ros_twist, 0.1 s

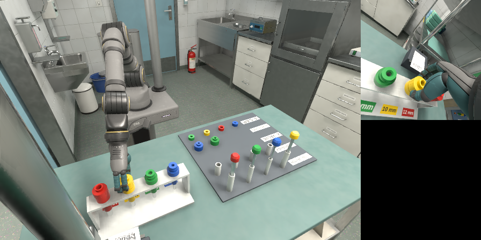R 590 -154 148, 0 0 -100, 92 -38 0, 32, tips 13 17 104, 17 62 105, 4 62 105. Base. Camera 972 -144 595, -75 32 -58, 41 91 -3

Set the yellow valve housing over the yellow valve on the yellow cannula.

twist: {linear: {x: 0.001, y: -0.008, z: 0.013}, angular: {x: 0.00, y: 0.00, z: 0.00}}
gripper: {position: 0.018}
thumb: {thumb_x: 0.001, thumb_y: -0.065, thumb_z: 0.012}
index: {index_x: 0.000, index_y: 0.040, index_z: 0.013}
middle: {middle_x: 0.006, middle_y: 0.024, middle_z: 0.004}
cmd_vel: {linear: {x: 0.000, y: 0.000}, angular: {z: 0.00}}
